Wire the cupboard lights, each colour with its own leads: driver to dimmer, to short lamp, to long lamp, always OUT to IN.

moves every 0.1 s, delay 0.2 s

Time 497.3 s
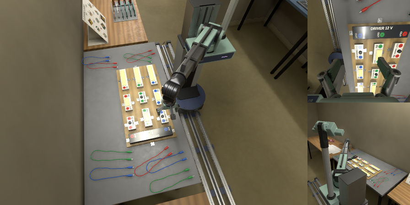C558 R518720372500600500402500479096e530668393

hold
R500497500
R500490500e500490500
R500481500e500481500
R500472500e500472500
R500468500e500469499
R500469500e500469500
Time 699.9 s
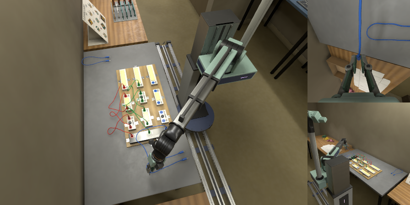C558 R494730294469592475587538533012e526679329

R513489503
R507494501504497502500
hold
R501500500
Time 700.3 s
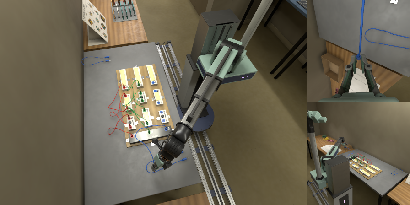C558 R499726296466592482581539544012e532675327

hold
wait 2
B499500500
B493500500
B483500500
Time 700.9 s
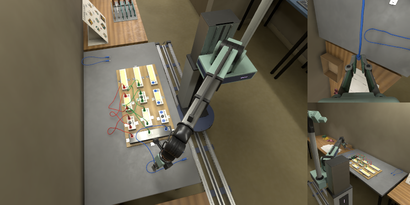C558 R500726296466592482581539545012e533675327

B471500500
B460500500
B450500500
B442500500
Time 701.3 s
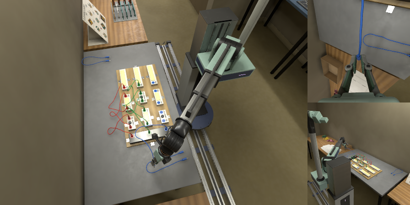C558 R497726309466592482581539545012e530675337

B436500500
B434501500
B433501500
B435500500
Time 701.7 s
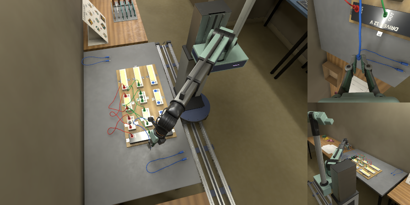C558 R492726332466592482581539545012e525675363

B438500500
B445500500
B453500501
B463501501
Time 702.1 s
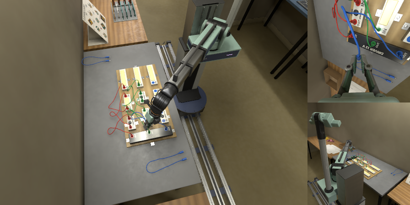C558 R486726360466592482581539545012e520675389

B474501500
B486500499
hold
hold
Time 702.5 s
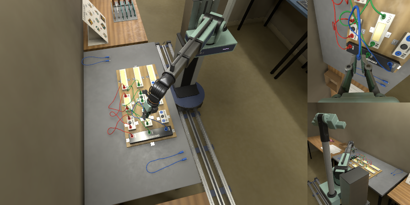C558 R484726370466592482581539545012e517675401

hold
hold
hold
hold
